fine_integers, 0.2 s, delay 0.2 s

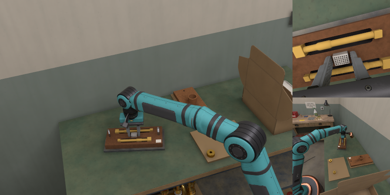R 834 264 56, 0 0 -100, 57 82 0, 37. Base. Camera -183 754 1138, 69 -39 -61, -55 -83 -8
83393,26385,5637,-9346,-29962,38,3722,0,0,0

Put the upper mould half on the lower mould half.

83393,25012,9573,-9865,-29786,65,3722,-9,2,3
